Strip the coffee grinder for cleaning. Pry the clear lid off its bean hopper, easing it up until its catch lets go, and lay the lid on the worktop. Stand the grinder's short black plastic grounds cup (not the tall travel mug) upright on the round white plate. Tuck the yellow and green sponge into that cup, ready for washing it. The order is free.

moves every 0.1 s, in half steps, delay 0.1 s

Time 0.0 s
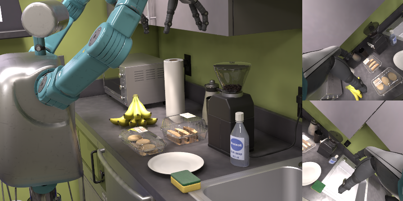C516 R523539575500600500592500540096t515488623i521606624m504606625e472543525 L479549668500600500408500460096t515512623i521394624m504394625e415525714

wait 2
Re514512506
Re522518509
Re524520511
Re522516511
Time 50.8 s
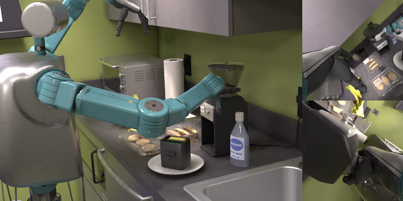C516 R569605649581521554444500583056t516512624i521584625m504581626e496601553 L479549668500600500408500460096t515512623i521394624m504394625e414525714

Rt501525495i499481497m500492498
Rt500522496
Rt500522496i501482497m500487498
hold
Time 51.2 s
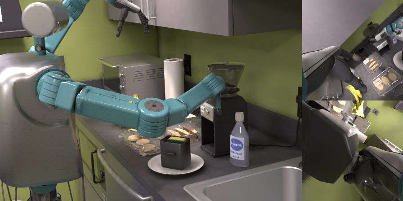C516 R570605649581521555444500583046t516518623i520578624m505580625e496601553 L479549668500600500408500460096t515512623i521394624m504394625e414525714

hold
Rt499521496e502490494
Re504474490
Re506460488
Re506456488
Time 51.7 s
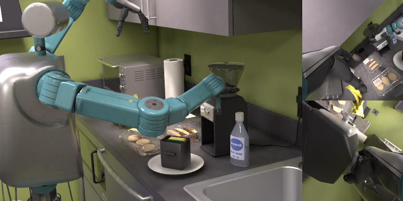C516 R570605649581521555444499583046t516518623i520577624m505579625e496599552 L479549668500600500408500460096t515512623i521394624m504394625e414525714

Re506458490
Re504460492
Re504462496
Re504464498
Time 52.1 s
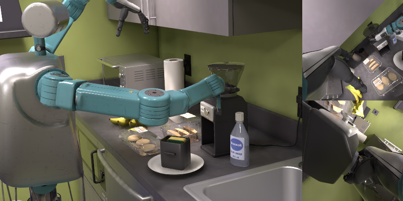C516 R570605649581520555444499583046t516518623i520577624m505579625e497591551 L479549668500600500408500460096t515512623i521394624m504394625e414525714

Re502464498
Re502466500
Rt498522496e502468502
Re500468500
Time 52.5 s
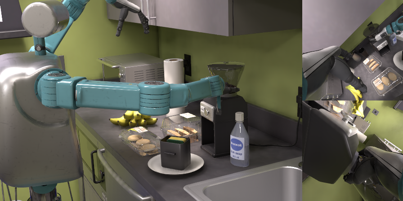C516 R570605649581520555444499583046t516518623i520577624m505579625e498585551 L479549668500600500408500460096t515512623i521394624m504394625e414524714

Re500468502
Re500468504
R498502498498504498500
R498502498498508498500
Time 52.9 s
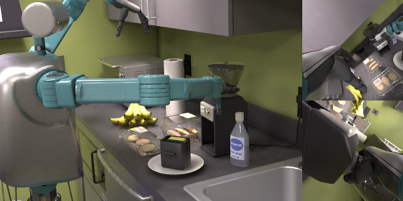C516 R570605649581520555444499583046t516518623i520577624m505579625e498579551 L479549668500600500408500460096t515512623i521394624m504394625e414524714

R498502498498516500500
R500500500498526500500
R500500500498536500500
R502500498498540500500
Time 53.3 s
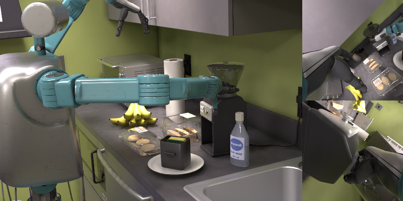C516 R569605649586520547452499588045t516518623i520577624m505579625e497580550 L479549668500600500408500460096t515512623i521394624m504394625e414525714

R502500498498542500500t497521496i501484498m499489497e500532504
R502500498498542498500
R500500498498542500500
R500500498498542500500
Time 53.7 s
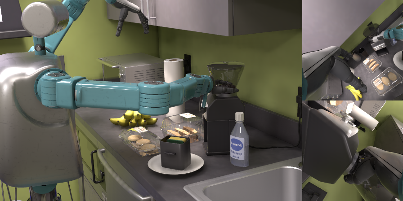C516 R570605648596520521479499598045t516518623i520577625m504579625e497586551 L479549668500600500408500460096t515512623i521394624m504394625e414524714

R502500498498542500500
R502500498498542500500
R502500498498544500500
R500500498498544500500
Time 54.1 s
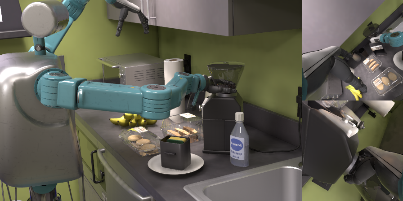C516 R570605646598520493508499600045t516518623i520577625m504579625e499590558 L479549668500600500408500460096t515512623i521394624m504394625e414524714

R500500498498542500500e506496562
R500500498498542502500
R500500498498542502500
R500500500498542502500
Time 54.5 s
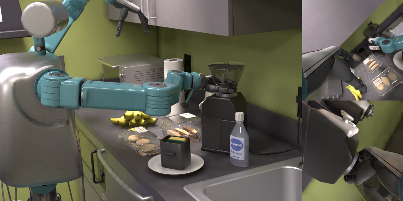C516 R570605645591520464537499593045t515518623i520577625m504579625e500591570 L479549668500600500408500460096t515512623i521394624m504394625e414525714

R500500500498542500500
R498500500498542502500
R500500500498542502500
R500500500498538502500
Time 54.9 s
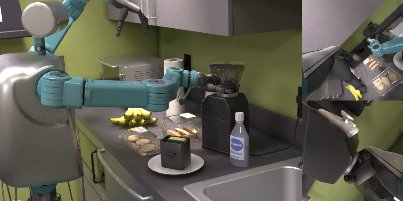C516 R570605644577520440562499579045t515518623i520577625m504579625e498591585 L479549668500600500408500460096t515512623i521394624m504394625e414525714

R500500500498530502500
R498498498500522502500
R498498498500514502500
hold
